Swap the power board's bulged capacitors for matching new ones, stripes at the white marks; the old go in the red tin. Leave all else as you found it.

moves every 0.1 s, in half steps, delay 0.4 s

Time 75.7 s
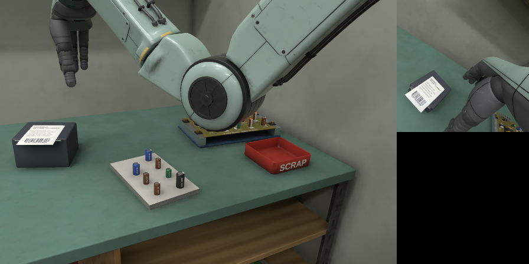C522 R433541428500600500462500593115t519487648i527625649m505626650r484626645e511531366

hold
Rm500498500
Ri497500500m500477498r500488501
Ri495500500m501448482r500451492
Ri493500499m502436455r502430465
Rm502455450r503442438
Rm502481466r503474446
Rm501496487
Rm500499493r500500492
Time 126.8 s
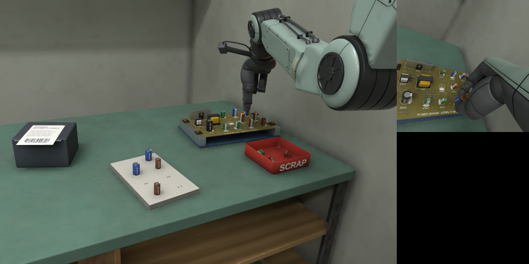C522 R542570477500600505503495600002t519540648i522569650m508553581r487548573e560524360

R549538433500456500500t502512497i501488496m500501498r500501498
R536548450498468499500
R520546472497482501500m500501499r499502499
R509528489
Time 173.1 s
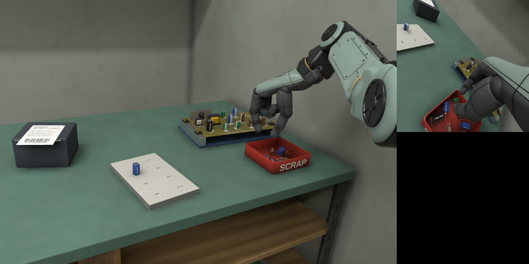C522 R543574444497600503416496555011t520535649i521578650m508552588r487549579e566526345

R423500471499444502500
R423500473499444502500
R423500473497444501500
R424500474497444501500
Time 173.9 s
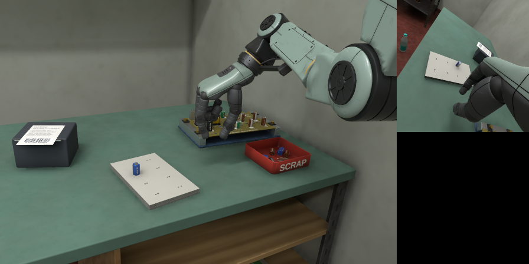C522 R509574432497600499404497473011t520535649i521578650m508552589r487549580e558523363

R423500473497446501500
R424502474499446502500
R427502472499446502500
R431504474500450500500
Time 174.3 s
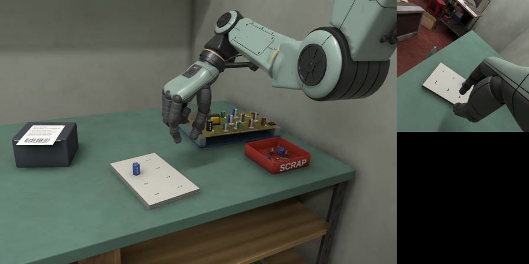C522 R493574426497600498424496435011t520535649i521578650m508552589r487549580e547518373

R446504480500462500500
R464502488499474502500
R485500494499488502500
hold
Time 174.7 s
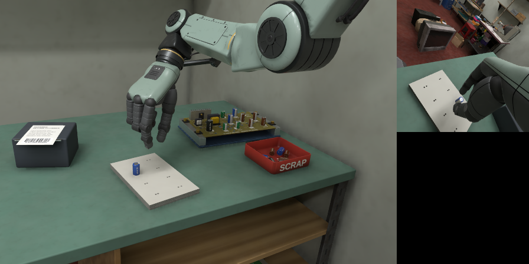C522 R476575420498600496457496410011t520535649i521578650m508552589r487549580e532509382

hold
R500500500
R498506499
R498522499
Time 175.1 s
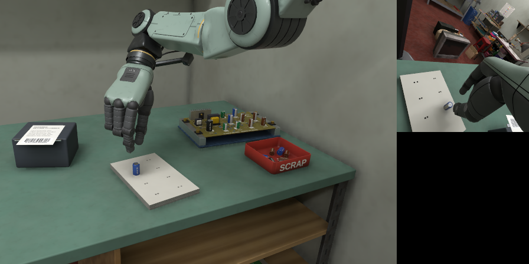C522 R469575417499600495472495404011t520535649i521578650m508552589r487549580e526505384

R500538500
R500550500
R499552502
R500544500
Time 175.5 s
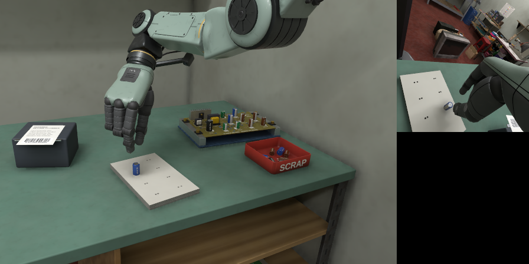C522 R469577417499600495472495404011t520535649i521578650m508552589r487549580e526505385

R500528500502500501500
R500512500
hold
hold
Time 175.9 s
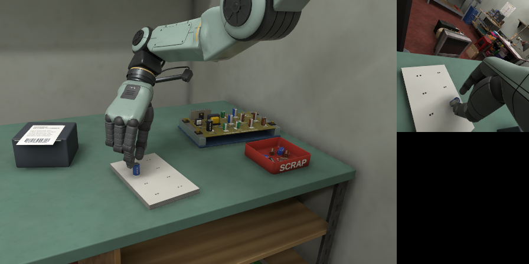C522 R469588417499600495472495404011t520535649i521578650m508552589r487549580e523501388

Rt500502500i500497500
Rt500505500i501494500
hold
Rt500504500i501494500
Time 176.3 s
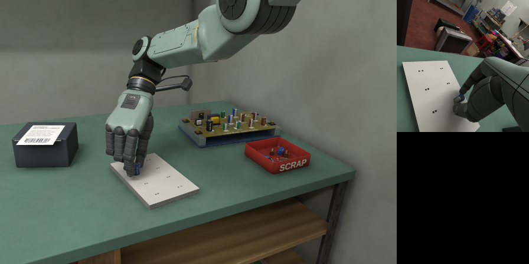C522 R469590417499600496472496404011t520535649i521578650m508552589r487549580e523501388

Rt500504500i500494500
Rt499500500i500498500
Rt500505499i500495498m500500499r500500499
Rt501510497i502490496m500500496r500500496
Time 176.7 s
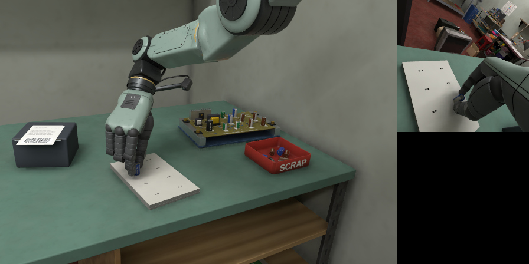C522 R469590417499600496472496404004t520539649i522573650m508552589r487549580e523501388

R500496500t502513496i502488496
R500480500m500500496r500500496
R500462500500502500500t502513496i502488496m500500496r500500497
R500444500500506500500i502487496m500500496r500500497
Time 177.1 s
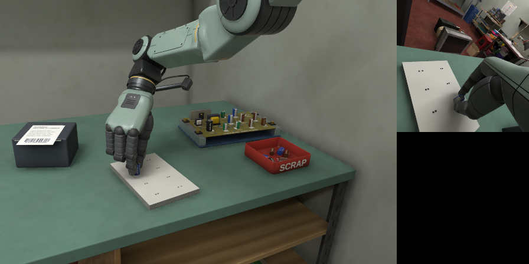C522 R469590417499600496472496404003t519539649i521570650m508553589r487549579e523501388

R502432501500510500500m500500496r500501497
R512436513498526499500
R526448532498544499500m500500496r500501497
R537466547498552499500
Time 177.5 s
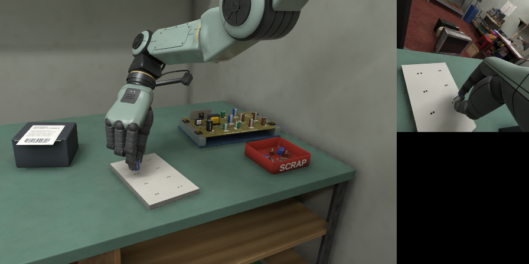C522 R469584417499600496471496404001t520541648i522570650m508553583r487549574e526505385

R542486556500556500500m500500497r500501497
R545496559500556500500m500501498
R546500557500556500500
R546500557500556500500m500501499r500501499
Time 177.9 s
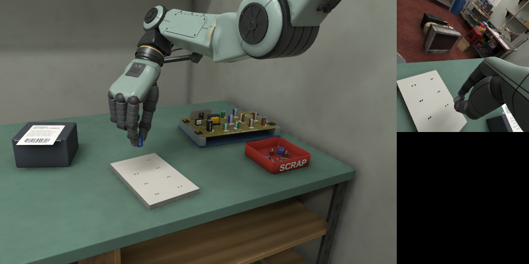C522 R473571422498600497449496414001t520541648i522570650m508553579r487550570e535510382

R546500557500556500500
R545500559502556501500
R545502559502556501500
R544500557503556499500
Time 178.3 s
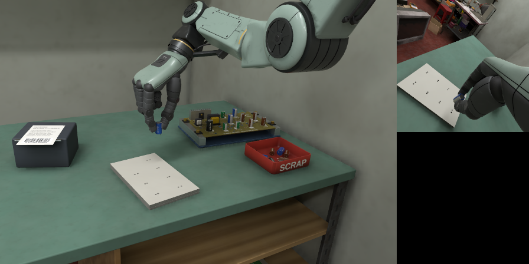C522 R483570434497600497418496444002t520541648i522570650m508554576r486551568e545514380

R544500557501556498500
R544500557502556501500
R544500557502556501500
R545500559503554499500
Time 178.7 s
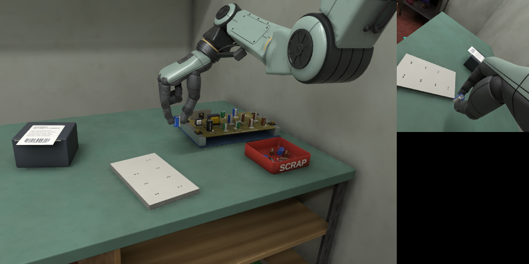C522 R493570448495600499401495483002t520541648i522570650m508554576r486552568e552517376

R545500559501556498500
R544502557501556498500
R544500557503556499500
R543500559503556499500
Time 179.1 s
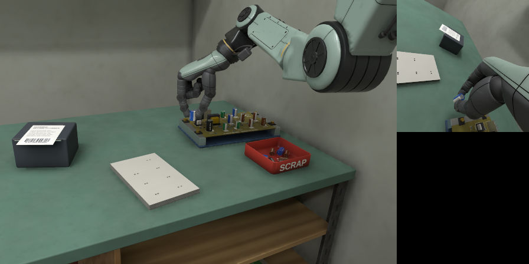C522 R503570460495600500404495526002t520541648i522570650m508554576r486552568e556519374

R543500559503556499500
R543500559503556499500
R543498559502556496500
R543498559502556496500
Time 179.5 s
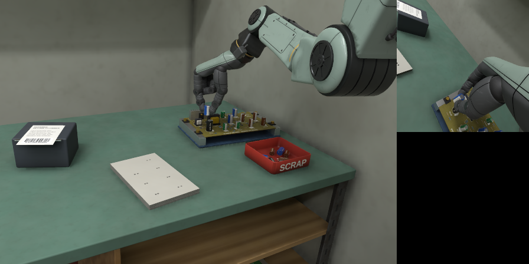C522 R513570473496600502423496564002t520541648i522570650m508554576r486552568e558519373

R542500560503556499500
R543500559503556499500
R543498559502556496500
R541500558502556496500
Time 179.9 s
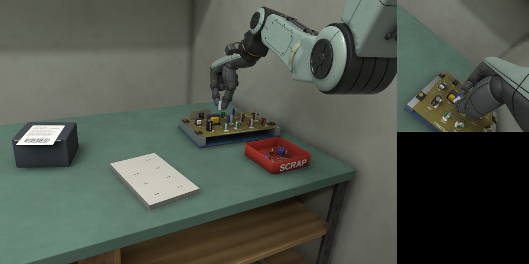C522 R523570486497600503457496590002t520541648i522570650m508554576r486552568e557518376

R540502560502556496500
R541506558502556496500
R541508558501554498500
R534508548501546498500
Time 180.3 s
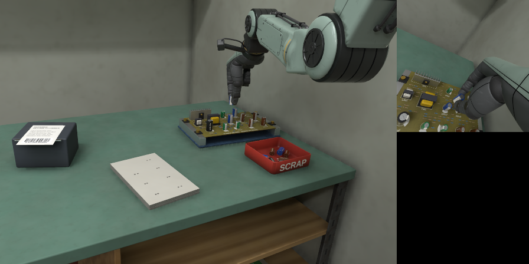C522 R533570499499600504498496600002t520541648i522570650m508554576r486552568e555514384

R525506534502534496500
R514504519502520496500
R504500506501508498500
hold
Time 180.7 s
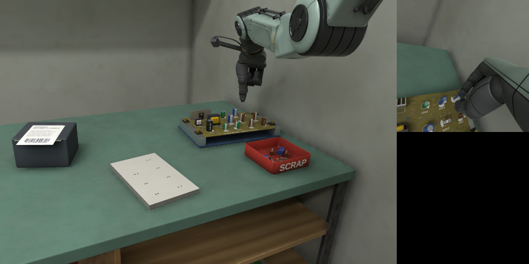C522 R542572512500600503539497592002t520541648i522570650m508554576r486552568e552504398

hold
R502514501
R504530502
R504542502
